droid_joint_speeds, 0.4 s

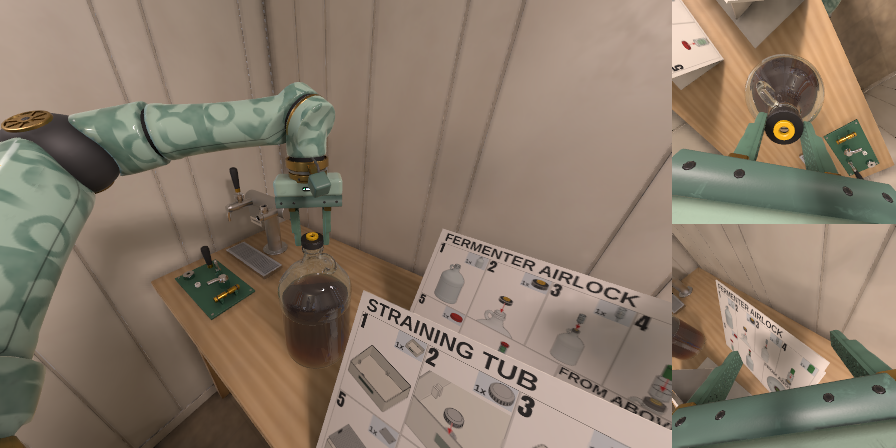R joints 92 72 -47 105 -107 85 -26, 571 -334 366, 64 44 -63, 57 -82 0, 110. L joints 139 45 -108 97 -103 116 -139, 510 243 300, 0 -1 -100, -50 87 -1, 42. Torso joints 223. Base. Head 26 28. Camera 198 40 525, 79 39 -47, 44 -90 0

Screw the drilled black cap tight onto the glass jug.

[0.00, 0.00, 0.00, 0.01, 0.00, 0.00, 0.00, 0.00, 0.00, -0.01, 0.03, -0.02, -0.03, 0.06, 0.47, 0.47, 0.001, 0.000, 0.000, 0.000, 0.00, 0.00]
